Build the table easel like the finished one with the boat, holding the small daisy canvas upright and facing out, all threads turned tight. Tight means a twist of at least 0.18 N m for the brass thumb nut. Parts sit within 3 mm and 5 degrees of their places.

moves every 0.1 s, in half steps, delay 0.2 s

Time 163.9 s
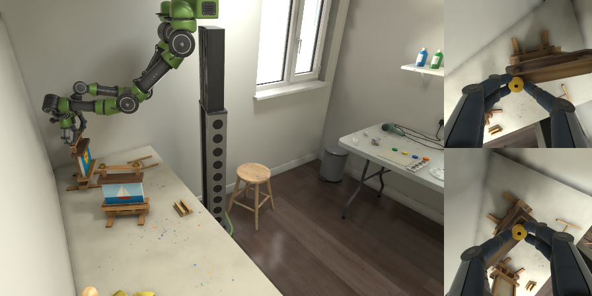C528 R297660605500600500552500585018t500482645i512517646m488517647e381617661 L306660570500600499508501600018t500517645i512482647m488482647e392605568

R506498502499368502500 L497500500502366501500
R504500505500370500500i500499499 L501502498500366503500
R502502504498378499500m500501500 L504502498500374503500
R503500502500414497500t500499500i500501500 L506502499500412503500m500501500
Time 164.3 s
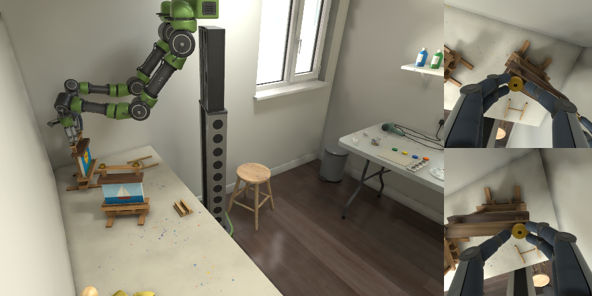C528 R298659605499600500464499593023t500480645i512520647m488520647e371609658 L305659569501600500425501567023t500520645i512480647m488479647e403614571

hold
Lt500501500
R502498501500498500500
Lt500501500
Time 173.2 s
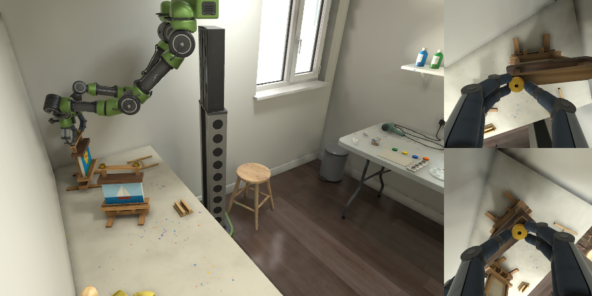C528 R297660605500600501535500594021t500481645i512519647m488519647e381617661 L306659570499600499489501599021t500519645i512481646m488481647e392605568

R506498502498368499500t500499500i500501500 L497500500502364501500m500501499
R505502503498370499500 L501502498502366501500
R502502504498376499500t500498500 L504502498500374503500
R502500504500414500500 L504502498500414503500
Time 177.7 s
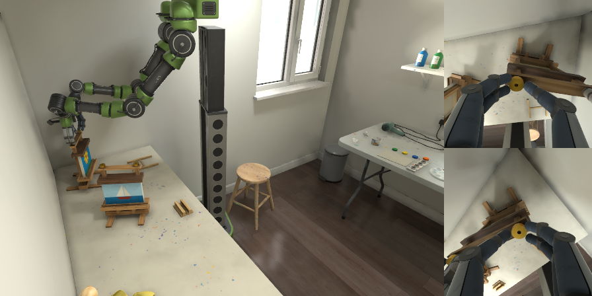C528 R297659605500600501505499600023t500480645i512520647m488520646e376613660 L305659569500600499459501591021t500518645i512481647m488480646e398610569

R502502504500378500500t500499500i500501500 L504504498500374503500
R503500502500414500500 L506502499500412503500
hold
Li500499500
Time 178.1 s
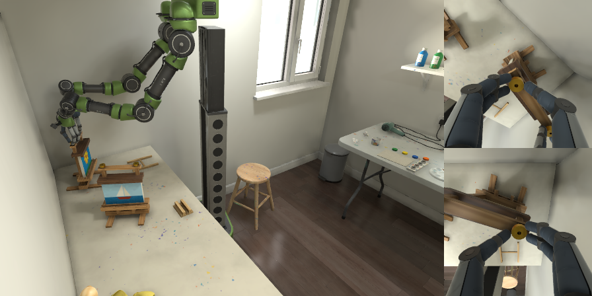C528 R298660605499600500432499573024t500479645i512520647m488520646e365603656 L305660569500600500405500532021t500519645i512481647m488480646e407617573

R502498501500498500500
L502498501
hold
Rt500503500i500495499m500496500 Lt500498501i500505500m500502501
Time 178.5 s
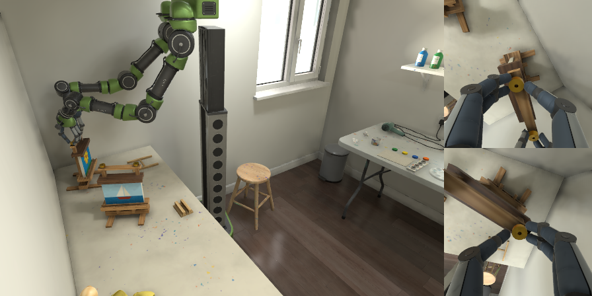C528 R298660605499600499419500559025t500479645i512521647m488520646e362600654 L305660569499600500401499513021t500519645i512480647m488480646e409618574

Rt500504500i500494499 L502500501m500503501
R503500502500502500500t500504500i500495500m500495500 Lm500503501
R503498502500506500500t500501500i500499500m500499500 L502500501500506500500i500501499m500499500
R504498501500518500500t500503499i500498499m500497499 L502500501500518500500t500495498i500504498m500502499
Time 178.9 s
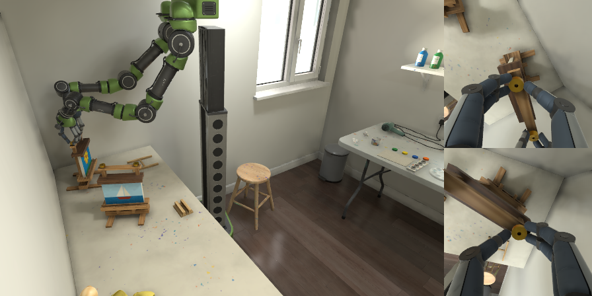C528 R298660605500600499419500559020t500481645i512518646m488518647e362600654 L305660569500600500401499514019t500518645i512482647m488481646e408618574

R504498498500556500500t500507497i500495498m500495498 L500498503498556499500t500491496i500507497m500505498
R502498497500596500500t500508497i500494498m500494498 L499498504498598499500t500490495i500509497m500507497
R501498498500624500500t500509497i500493498m500493498 L503496507500628500500t500494498i500506499m500505499
R500496497498634499500i500493498m500492498 L504496505502638501500
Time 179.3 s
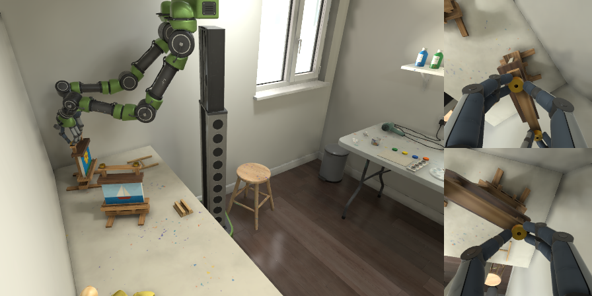C528 R298660605499600500427500568017t500482645i512516646m488517646e364602655 L305660569500600500403500526016t500516645i512483646m488482646e408617574

R498496499497638500500i500492497m500492497 L507496505502642501500i500506498
R498496499497638500500 L508496503502642501500i500507497m500505498
R500498503499638502500 L506498502502642501500t500495498i500506498
R502498504499630502500 L504498498502632501500
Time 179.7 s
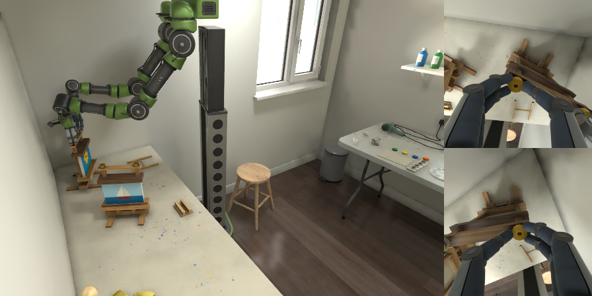C528 R297660605500600501497499600016t500484644i512516646m488517646e375613660 L306660570500600499452501588016t500516645i512483647m488482646e399611569

R502498504499590502500 L504498498503592500500m500504499
L504498501501546498500
R502498501499514502500
hold
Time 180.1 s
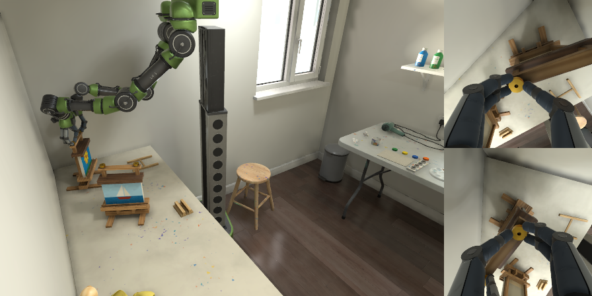C528 R297660605500600500567500574015t500483645i512516646m488516646e384618661 L306660569499600500528500596016t500516645i512484646m488483646e387600567

hold
hold
R503498500500488500500t500506498i500495499m500494499 L503498502500488500500t500496499i500504499m500503499
R501496498500470500500t500502499i500498499m500498499 L503496502500470500500t500499500i500501500m500501500
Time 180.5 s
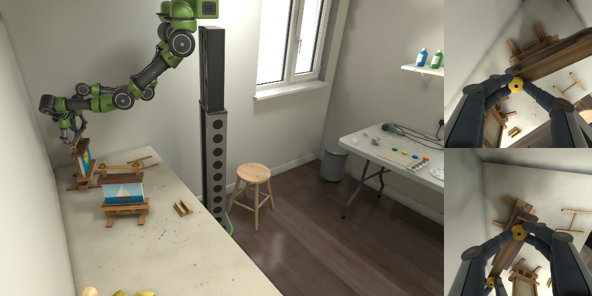C528 R297660605499600499572501569015t500483645i512516646m488516646e384618661 L306660569500600500534500594016t500516645i512484646m488482646e386598567

R504496498501434498500t500499500i500501500m500501500 L502496504499432502500t500501500i500499500m500499500
R504494498500398500500t500498500i500502500m500502500 L500494503499396502500t500502500i500498500m500498500
R506494499500374500500t500498500i500502500m500503500 L499494502500372500500t500502500i500497500m500498500
R506494499499366502500m500502500 L497494500502364501500
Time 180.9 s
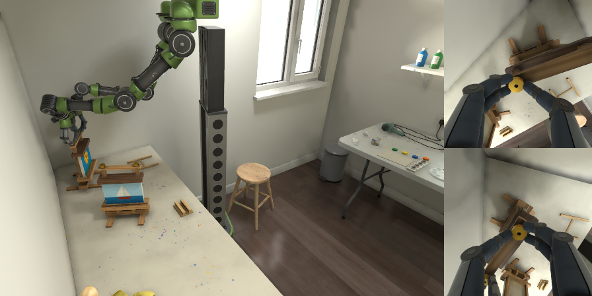C528 R297660605500600500559500581017t500482645i512517646m488517646e383618661 L306660570500600500517500599018t500517645i512483647m488481646e389602567

R507496500500366500500 L497496500502364501500
R506498502498368499500 L497498500500366503500
R504500505498368499500 L501502498500366503500
R502502504498376499500 L504504498500374503500
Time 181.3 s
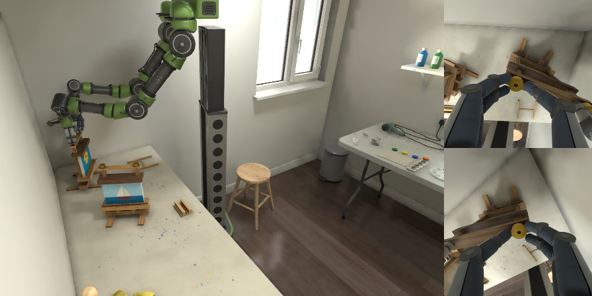C528 R298660605499600501484499599022t500480645i512519646m488519646e373611659 L305659569501600499441501580022t500519645i512480647m488479646e401612570

R503500502498414499500 L506502499500412503500
R504498501 Lt500501500
R503498502500488500500 Lt500502500m500501500
hold
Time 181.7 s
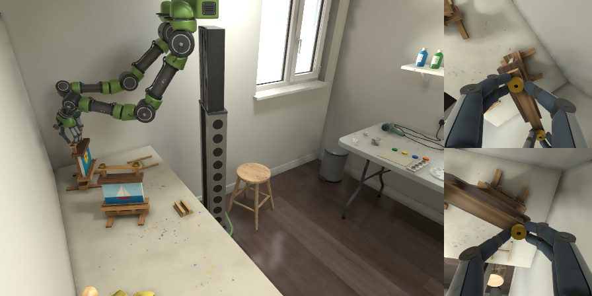C528 R298660605500600499422500563022t500480645i512519646m488519646e363601654 L305660569500600500402500519022t500519645i512480647m488479646e408618574

L502498501i500499500
Rt500503500i500497500m500496500 Lt500496500i500505500m500504500
Rt500501500i500499500m500499500 Lm500505500
R502498501500502500500t500505499i500496499m500496499 L502500501500502500500t500500501i500501500m500501500
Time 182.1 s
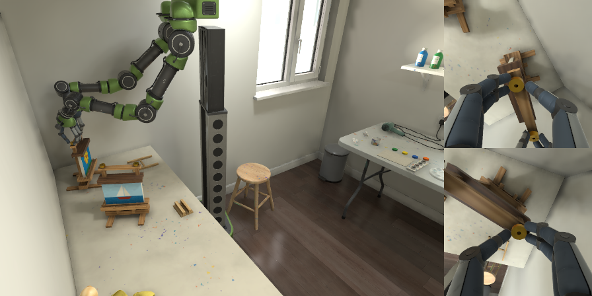C528 R298660605500600499419500558022t500480645i512519646m488519646e362600654 L305660569500600500401500514024t500521645i512480647m488480646e409618574

R504498501500506500500t500506498i500495498m500496498 L502500501500506500500t500499499i500502499m500501499
R506498499500518500500t500503499i500497499m500498499 L500498503500518500500t500495497i500504498m500503498
R504496498500556500500t500503499i500497499m500498499 L500498503500556500500t500492497i500506498m500506498
R502496497500596500500t500504499i500496499 L501496506500598500500i500506498
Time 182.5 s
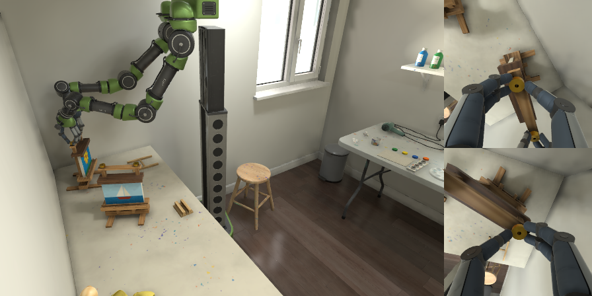C528 R298660605500600499420500560017t500483645i512518646m488516646e362600654 L305660569500600500401500516019t500518645i512482647m488482646e408618574

R501496498500624500500t500504498m500496499 L504496505500626500500t500493498i500507498m500506499
R500496497500636500500t500505498i500494499m500495499 L504496505500638500500t500495499i500506498m500505499
R498496499499638502500t500506498i500493498m500494499 L507496505502642501500
R498496499497638500500 L507496505502642501500t500495498
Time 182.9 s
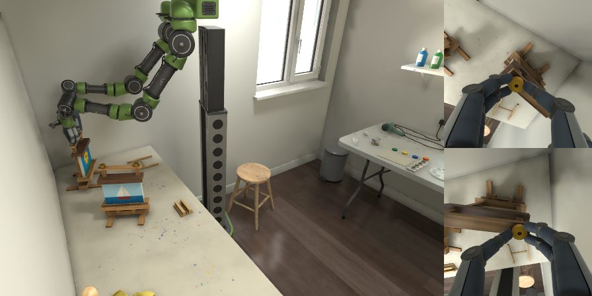C528 R298660605500600500466499594017t500483644i512518646m488517646e369608658 L305660569501600499426501568016t500516644i512483646m488483646e405615571

R499498502497638500500t500507498m500493498 L506498502502640501500t500494498i500507498m500506498
R502498504497630500500t500508497i500492497 L504498498502632501500t500493498m500507498
R502498504499590502500 L504498498503592500500t500493497i500508497
Rm500493497 L504496501501546498500t500494498i500506498m500505498
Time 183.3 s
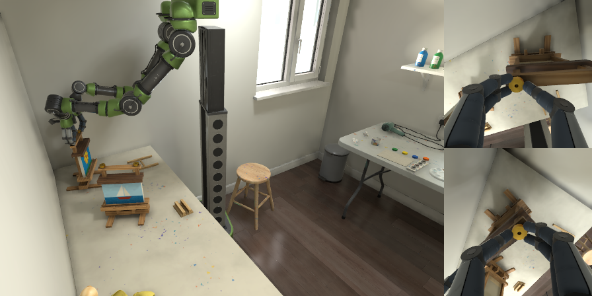C528 R297660605501600500548500587016t500483644i512517646m488516646e380616661 L306660570499600499504501600016t500516645i512483646m488484646e393606568

Rt500505499i500494499m500495499 L503498502t500495498i500505498m500504498
Lm500504499
hold
Rt500504499i500496499m500497499 Lt500497499i500504499m500503499
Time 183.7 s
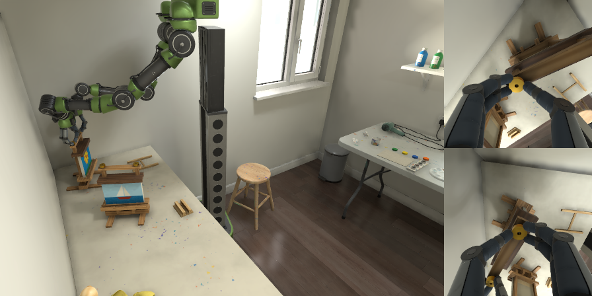C528 R297660605500600499571500570016t500483644i512517646m488516646e384618661 L306660570500600500533500594016t500517645i512484646m488484646e386598567

R502498501500490500500t500502499i500499499m500499499 L503496502500488500500t500499500i500501500m500501500
R501498498500472500500t500499500i500501500m500501500 L503496502500472500500t500501500i500499500m500499500
R502496497500434500500t500498500i500502500m500502500 L502496504499432502500t500502500i500498500m500498500
R504494498500398500500t500497500i500502500m500503500 L499494504499396502500t500502500
R506494499499374502500 L500494503502372501500
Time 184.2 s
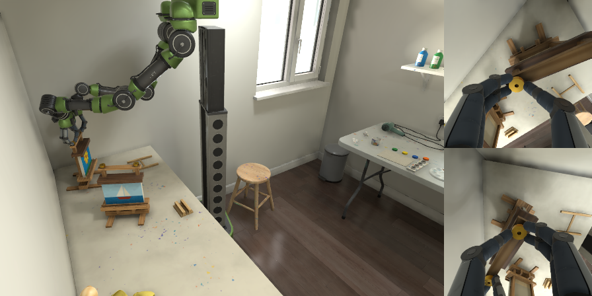C528 R297660605500600500567500574018t500482645i512518647m488516646e384618661 L306660570500600500527500596018t500518645i512483647m488483646e387600567

R506494499499366502500 L499494502502364501500i500499500
R507496500499366502500t500500499 L497498500502364501500
R506498502500368500500t500501500 L497500500502366501500m500501499
R502502504500370500500m500501500 L501502498500366503500
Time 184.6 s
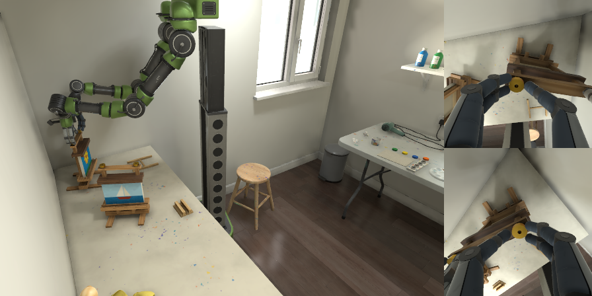C528 R297659605499600500505500600023t500479645i512520647m488519646e376614660 L305659570500600499459501591022t500519645i512481646m488480646e398610569

R502502504498376499500 L504502498500374503500
R502500504498414499500 L504502498500414503500
Rt500499500 L503500500499456502500
R503498502501488498500t500498500i500501500
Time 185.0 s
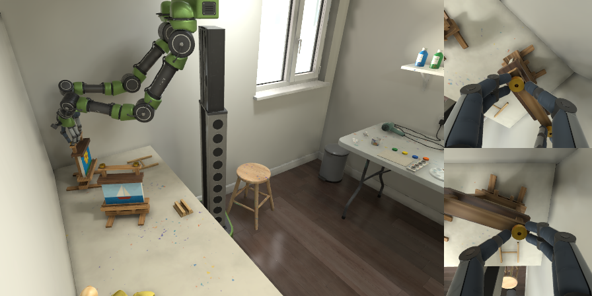C528 R298660605499600500431499573023t500480645i512520647m488520646e365603656 L305660569500600500405500532022t500520645i512480647m488481646e407617573

R503498500
hold
hold
Rm500501500
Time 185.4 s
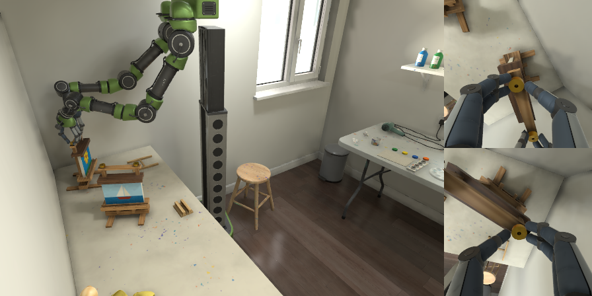C528 R298660605500600499419500558024t500479645i512521647m488520646e362599654 L305660569499600500401499513022t500520645i512480647m488481646e409618575

hold
hold
L503500500
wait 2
Rt500504500i500494499m500495500 Lt500497501i500505500m500503501
R503498502499502502500 L503498502500502500500
R504498501499506502500i500495500m500495500 L502498501500508500500i500504500m500503501
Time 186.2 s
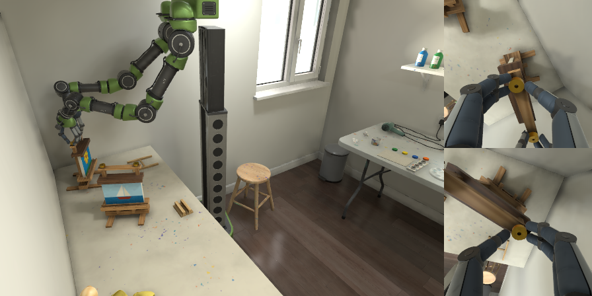C528 R298660605500600500419500559025t500479645i512521647m488521646e362599654 L305660569500600500401500513022t500519645i512481647m488481646e408618575

R504496501500518500500t500500499i500500499m500499500 L500496503500518500500t500498499i500502499m500500499
R504496498500554500500t500503499i500498499m500497499 L500498503500556500500t500494497i500505498m500503498
R502496497500596500500t500507498i500495498m500495498 L499498504500598500500t500491496i500507497m500505498
R501498498500624500500t500506498i500496499 L502496504500628500500t500491496i500508497m500506498
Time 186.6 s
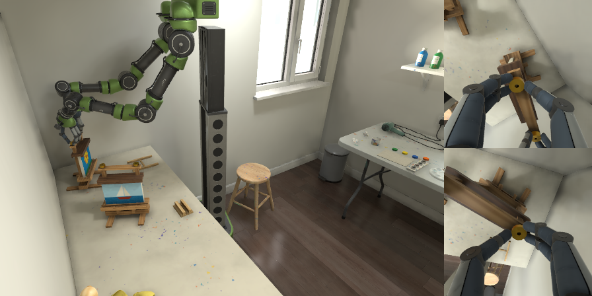C528 R298660605500600500423500564019t500481645i512517646m488518647e363601654 L305660569500600500402500520018t500518646i512483647m488482646e408618574

R500498497498636499500t500506498i500496499m500494498 L504494505500638500500m500506498
R498498499497638500500t500506498i500495499 L507496505502642501500t500495498i500505498m500504499
R498498499497638500500i500494498m500493497 L507496505502642501500i500506498
R500498503499638502500t500506498m500492497 L506496502502640501500
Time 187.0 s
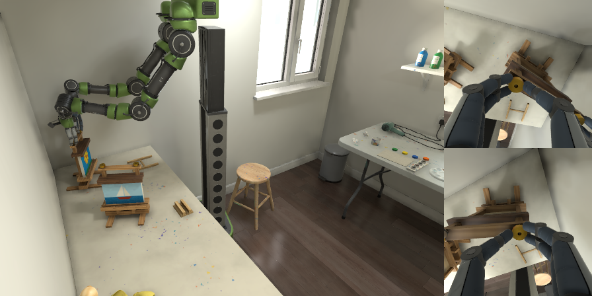C528 R297660605500600501487499599016t500483644i512516646m488517647e372610659 L306660570500600499443501582015t500516644i512483646m488483646e402614570

R502498504499630502500t500508498i500492498m500491497 L504496498502632501500t500494498i500507497m500506498
R502498504499590502500 L503496500501592498500t500493497i500508497
Rt500508497i500493498 L504496501501546498500t500494498i500507498
Lt500495499i500505499m500504499
